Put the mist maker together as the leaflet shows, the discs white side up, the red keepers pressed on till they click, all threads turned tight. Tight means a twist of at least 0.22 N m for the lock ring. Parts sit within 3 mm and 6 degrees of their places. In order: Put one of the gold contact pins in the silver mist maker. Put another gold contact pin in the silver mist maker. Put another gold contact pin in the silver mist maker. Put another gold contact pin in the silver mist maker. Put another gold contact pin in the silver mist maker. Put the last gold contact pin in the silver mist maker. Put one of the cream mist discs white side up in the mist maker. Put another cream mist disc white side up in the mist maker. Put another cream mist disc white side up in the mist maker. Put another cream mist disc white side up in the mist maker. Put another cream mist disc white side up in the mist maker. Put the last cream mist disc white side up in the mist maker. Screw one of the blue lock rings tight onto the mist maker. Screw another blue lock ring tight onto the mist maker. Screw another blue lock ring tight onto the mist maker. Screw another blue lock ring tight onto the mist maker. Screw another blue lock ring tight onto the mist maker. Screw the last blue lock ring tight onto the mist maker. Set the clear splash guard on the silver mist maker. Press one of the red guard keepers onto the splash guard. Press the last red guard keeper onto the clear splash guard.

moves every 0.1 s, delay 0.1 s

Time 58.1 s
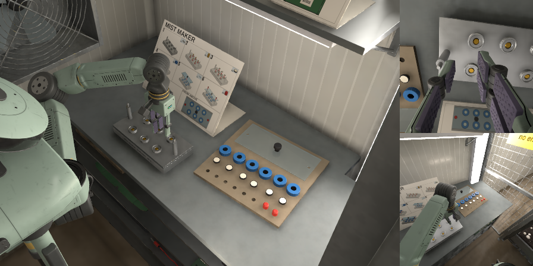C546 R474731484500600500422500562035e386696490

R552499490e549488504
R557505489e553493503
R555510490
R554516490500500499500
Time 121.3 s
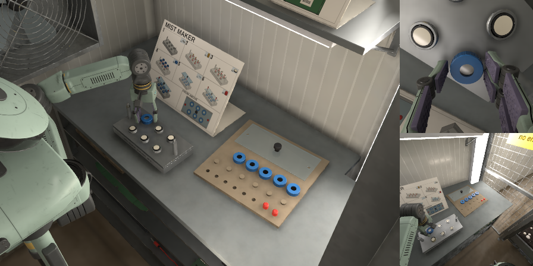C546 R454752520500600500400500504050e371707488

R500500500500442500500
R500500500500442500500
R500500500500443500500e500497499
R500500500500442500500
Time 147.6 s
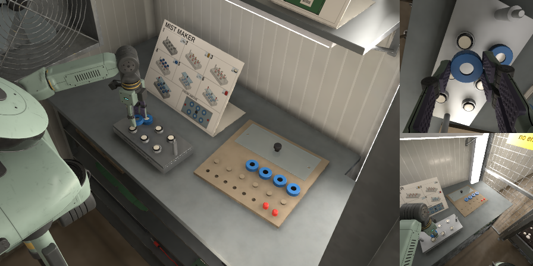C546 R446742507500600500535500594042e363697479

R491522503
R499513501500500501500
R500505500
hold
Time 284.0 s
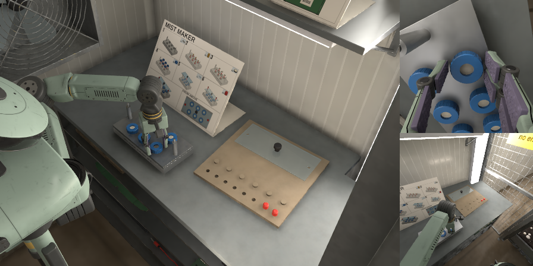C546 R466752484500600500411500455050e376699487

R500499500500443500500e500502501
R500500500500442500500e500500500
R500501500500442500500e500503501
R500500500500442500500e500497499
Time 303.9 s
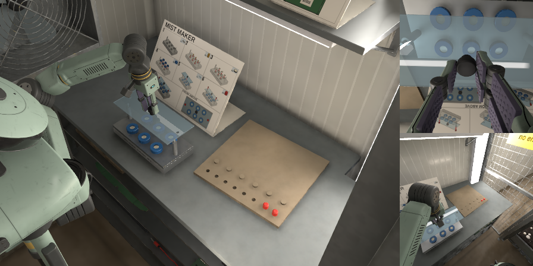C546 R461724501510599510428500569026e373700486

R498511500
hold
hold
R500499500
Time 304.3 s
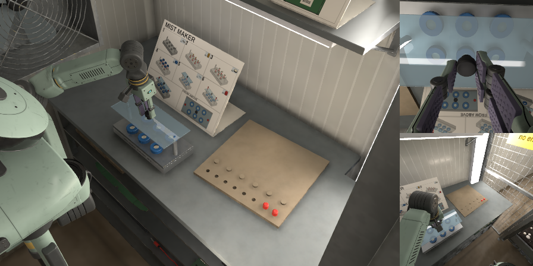C546 R459729502510599510428500569026e369699484

hold
R500501500
R500502500
R500504500
R501505500
R500506500500501500500
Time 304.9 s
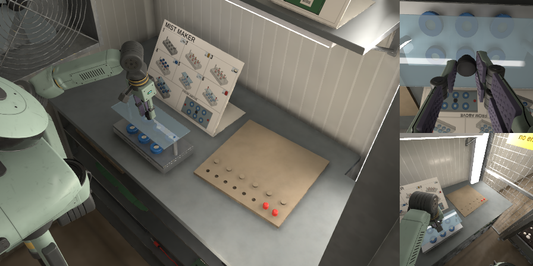C546 R459730502510599510428500569026e369700484

R500505500
R500505500
R500505500
R500506500
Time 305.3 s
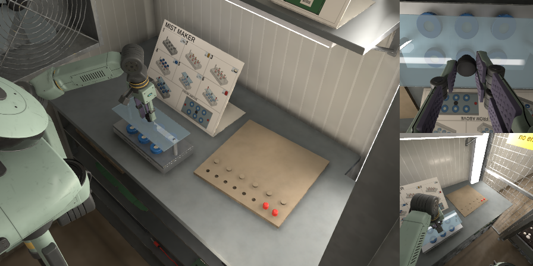C546 R459732502510599510428500570026e369701485

R500506500
R500504500
hold
hold
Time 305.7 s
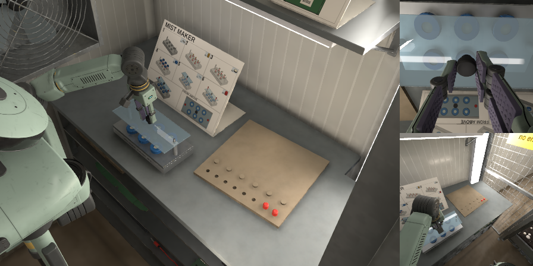C546 R460734502510599510428500570026e369702485

R500501500500500500510
hold
hold
hold
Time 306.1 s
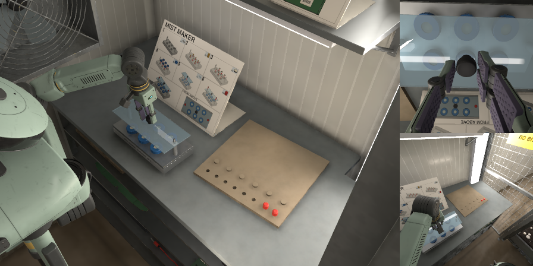C546 R460735502510599510428500570034e369703485

R500498500
R500491500
R501482499
R506475495
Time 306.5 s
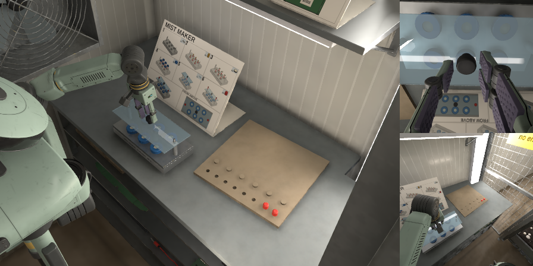C546 R460732502510599510428500570036e369702485

R515473489
R529478478
R541485469500499500492e536474504
R549493462499496500500e544475505
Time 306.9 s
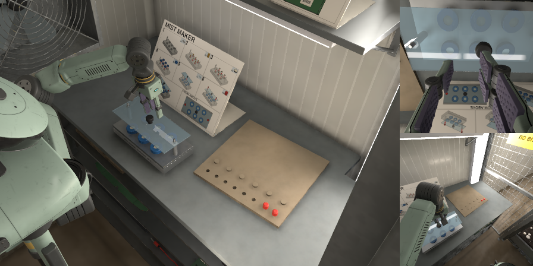C546 R468723495510599510428500570036e375695486

R551498460498493500500e554488511
R553500459497490500500e559493511
R554501459497488501500e564497509
R554500459497487501500e564495503
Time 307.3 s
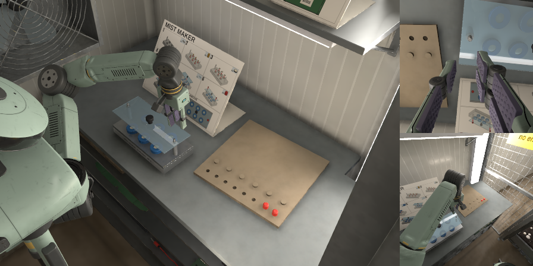C546 R489721480508599508421501561028e396689489

R554501458497487500500e567502501
R553502460497487500500e563499494
R552504460497488500500e564504491
R552505460498487501500e564506487
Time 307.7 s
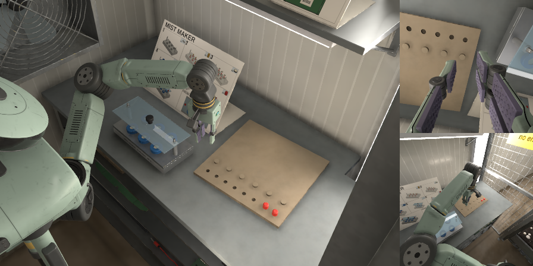C546 R511722463504600505411501546028e424687489

R553508459498487501500
R552512460498487501500
R551516461497487500500
R550522462497487500500
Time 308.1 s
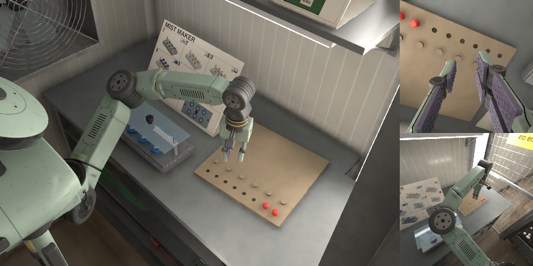C546 R532726446501600503404500529028e449688481

R548528465498489500500
R541534470499492500500
R533539476
R522542485500498499500
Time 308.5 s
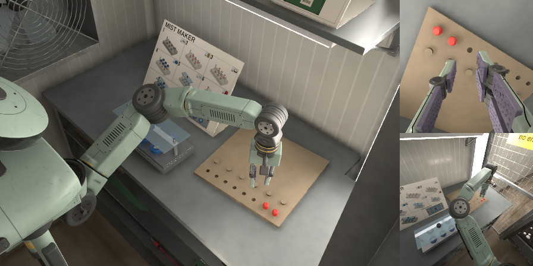C546 R550737432499600500401499515028e469693470

R514542491
R506534497
R502524500
R500511502
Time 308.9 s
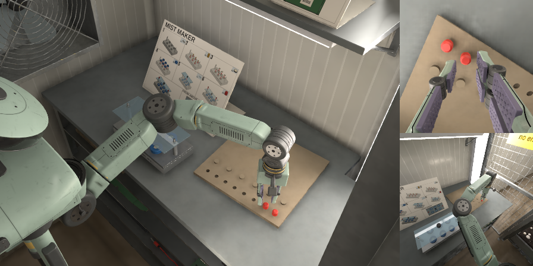C546 R555752429500600501401500514028e475701468

R500504501
hold
hold
R500504500
R500508500
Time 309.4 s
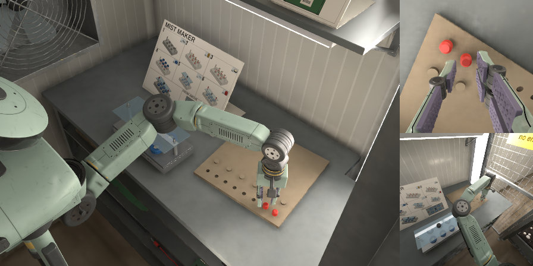C546 R556754429500600501401500514028e475702469

R500510500
R500509500
R500507500
R500505500
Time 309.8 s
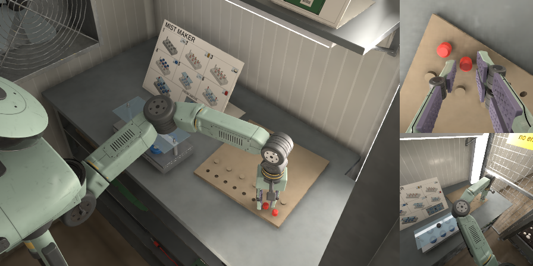C546 R556758429500600500401500514028e475703470

hold
R500501500
R500501500499500500479
hold
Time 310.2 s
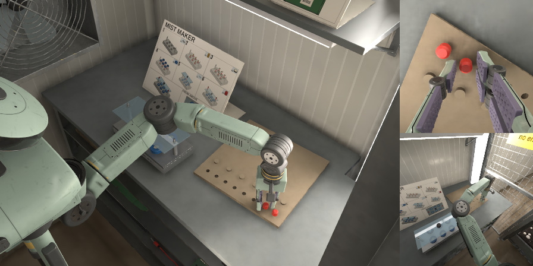C546 R556759429500600500401500514028e475704470

hold
hold
hold
hold
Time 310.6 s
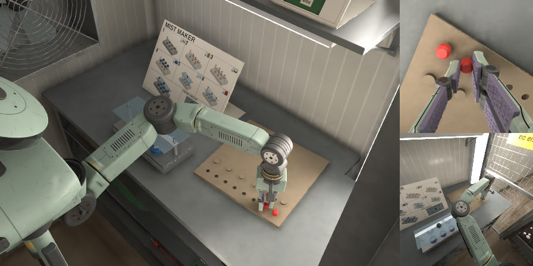C546 R556759429500600500401500514016e475704470

hold
hold
hold
hold
R500491500
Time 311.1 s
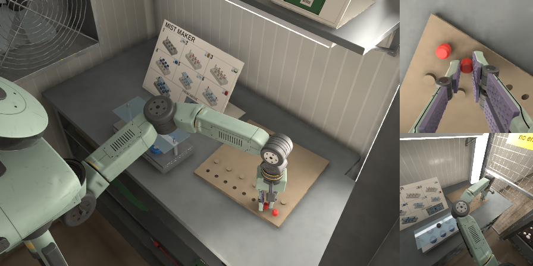C546 R556759429500600500401500514016e475704470

R500481501
R497466503
R493457506
R484452513
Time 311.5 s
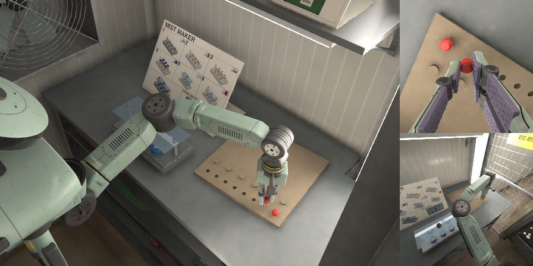C546 R555750430500600500401501514016e474701469

R475451521
R465456529
R458463534
R453471539
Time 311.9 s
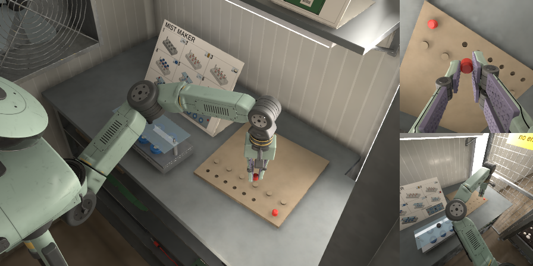C546 R543731439501600500401501514016e465692473

R451478540e449488524
R449483542
R448486543
R448491543
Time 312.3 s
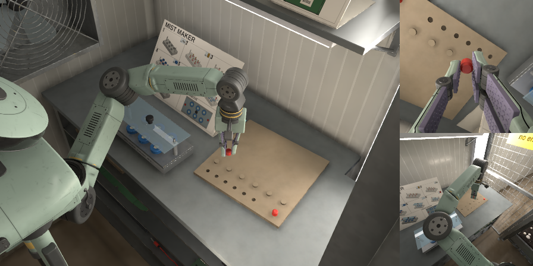C546 R523722455501600500401501514016e444687483

R447494544
R447496543
R447497544
R447499545
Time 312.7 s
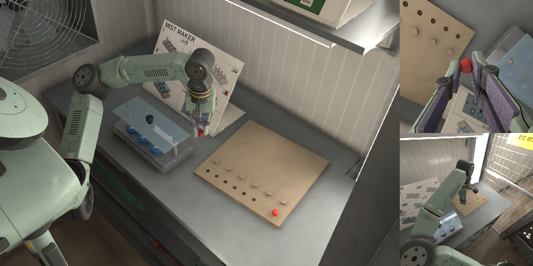C546 R502719472501600500401501514016e422689491

R447500545
R447501544e450511501
R446501544e446500492
R446500544e448499488
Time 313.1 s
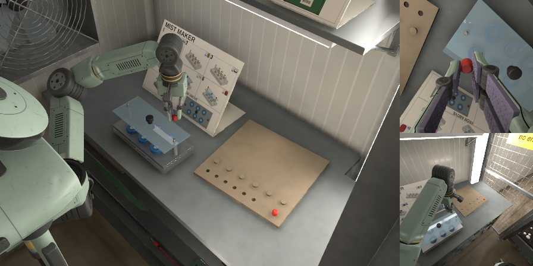C546 R480719490501600499401501514016e400695493

R446500544e452498485
R447501544e457499484
R448501543e463503486
R449505542501500501500e467500484
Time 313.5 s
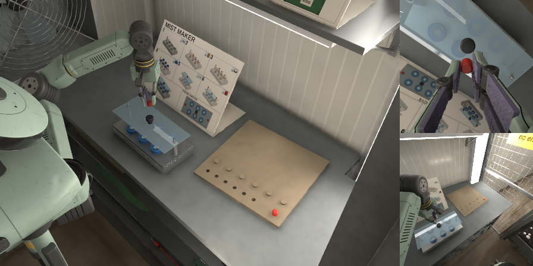C546 R458719508501600499401501514016e380694487

R451511541e470501485
R460520533e476508490
R471527524
R485528513
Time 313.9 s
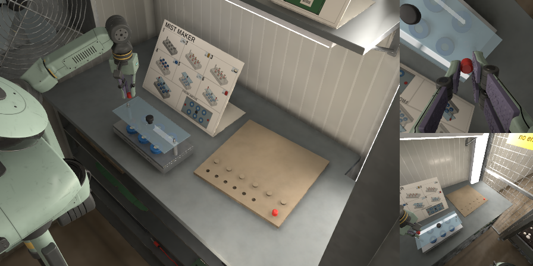C546 R439725522500600500401500514016e368696482

R495521505e492505497
R500512501e496498497
Re498498498
hold
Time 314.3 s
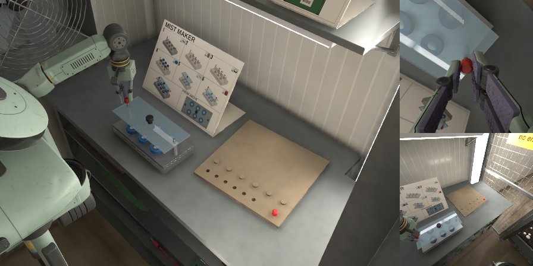C546 R437732525500600500401500514016e364700481

R500500500
R500500500
R500502500
R501503500
R501505500
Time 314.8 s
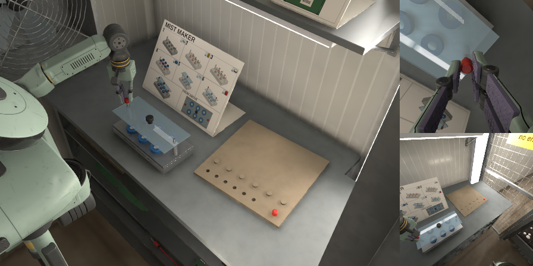C546 R437732525500600500401500514016e364700481

R500505500
R500506500
R500506500
R500506500
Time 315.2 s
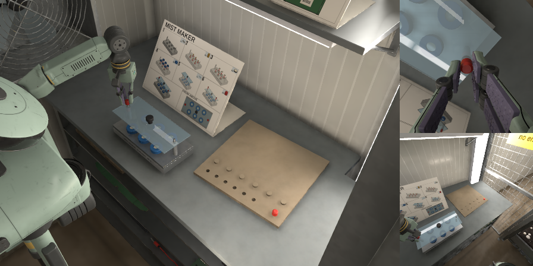C546 R437734525500600500401500514016e363701481

R500505500
hold
hold
R500502500
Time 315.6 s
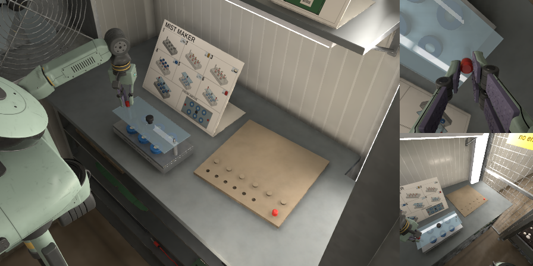C546 R437736525500600500401500514016e363702481

R500504500
R500506500
R500507500
R500509500
R500510500
R500512500
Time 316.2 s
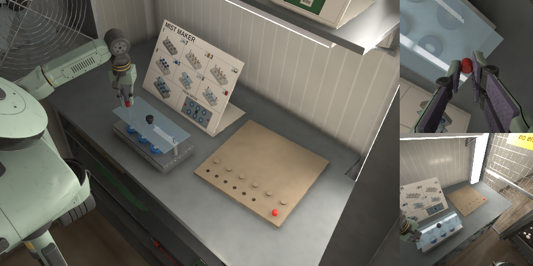C546 R437736525500600501401500514016e363702481

R500513500
hold
hold
R500507500
R500503500
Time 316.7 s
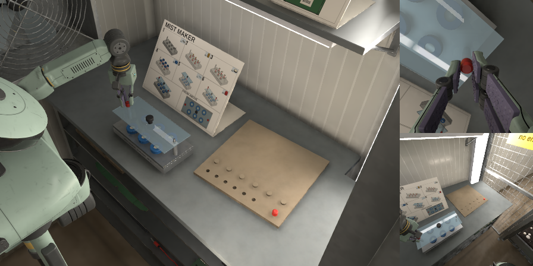C546 R437736525500600501401500514016e363702481

R500500500
R500498500
hold
hold
R500500500
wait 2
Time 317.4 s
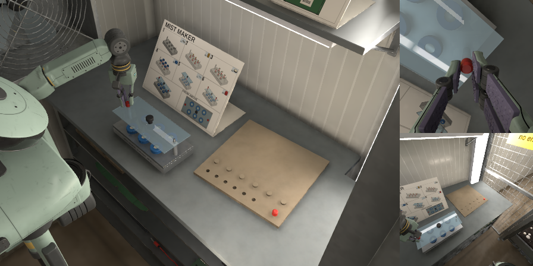C546 R437736525500600500401500514016e363702481

hold
R500500500500500500512
hold
hold
hold
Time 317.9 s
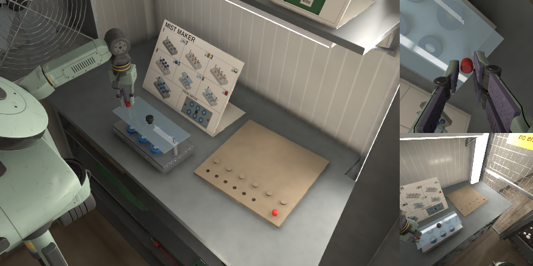C546 R437736525500600500401500514024e363702481

R500496500
R500487500
R504478496
R512472489
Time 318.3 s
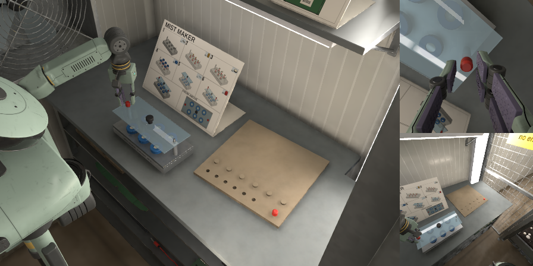C546 R437734525500600500401500514028e363701481

R524472480
R538479469
R548488460
R553495457500502500500e530483506
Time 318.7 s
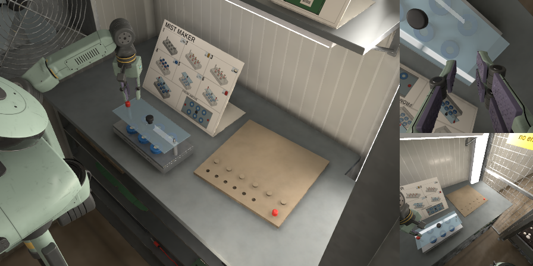C546 R446724517500600500401500514028e370694482

R554498455499504500500e534484507
R554500455499506500500e538486508
R553500456500508499500e541491510
R555501455500509499500e549502515
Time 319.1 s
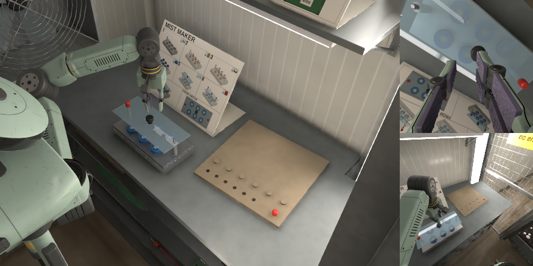C546 R468722500499600500402499519028e383688485

R554501455499509499500e553504514
R555501455499509500500
R554499455500509499500e560503506
R553500455500509499500e562505502
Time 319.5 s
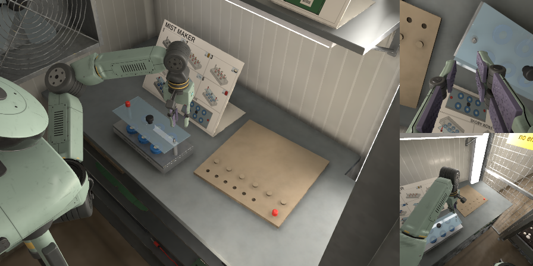C546 R490722481499600500405499531028e405687490

R554501456500509499500e561503496
R553501457500509500500e559496487
R554502455500509499500
R553504457500508499500
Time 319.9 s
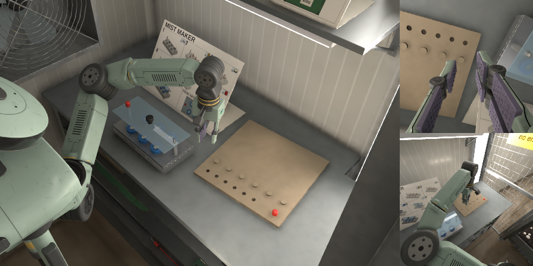C546 R512722463499600500410499543028e430688488

R553507457500508499500
R553510456500509499500
R553514456500509499500
R553519458500508499500
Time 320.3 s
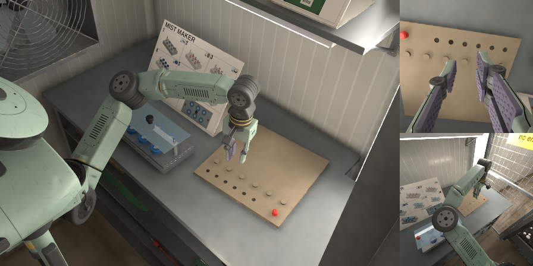C546 R534725445499600500416499554028e454688478

R549525462500506499500
R545534465500504499500
R537541471500502498500
R527546480
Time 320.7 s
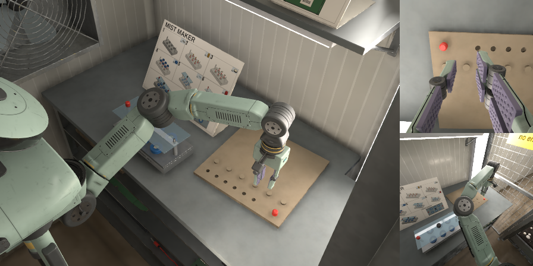C546 R554734429499600500421499561028e475694464

R516543490
R507535497
R502523499
R500510501
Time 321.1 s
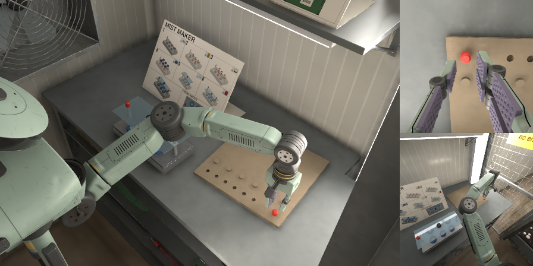C546 R562752422500600500421500562028e482703461

hold
R500500501
hold
R500502500
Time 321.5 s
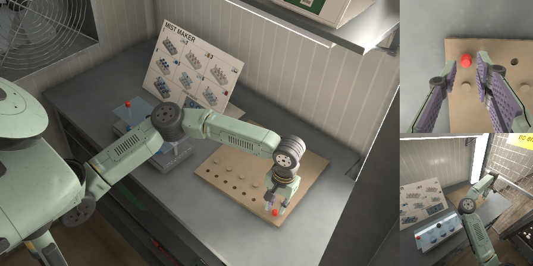C546 R562754422500600500421500562028e481704462

R500506500
R500509500
R500510501
R500509500
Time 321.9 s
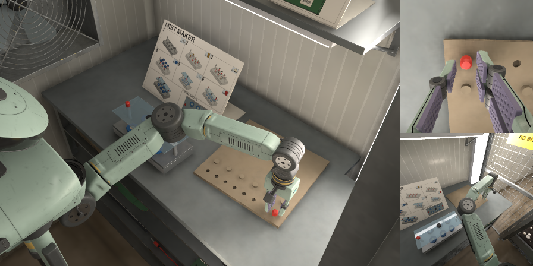C546 R562757422500600500421500562028e481705463

R500506500
R500504500
hold
R500501500
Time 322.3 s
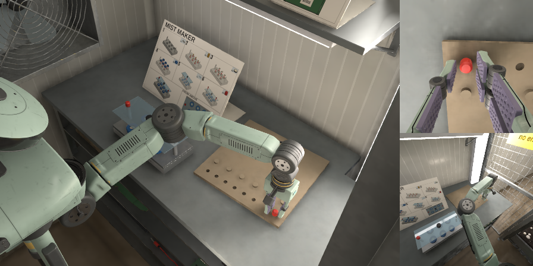C546 R562759422500600500421500562028e482706463

R500500500500500500480
hold
hold
hold
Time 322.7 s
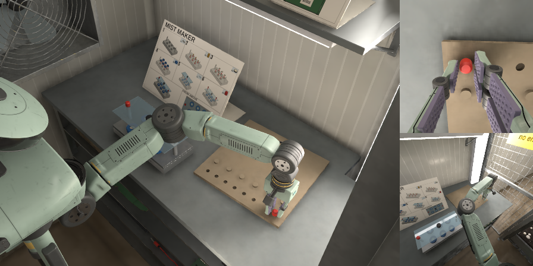C546 R562759422500600500421500562018e482706463

hold
hold
hold
hold
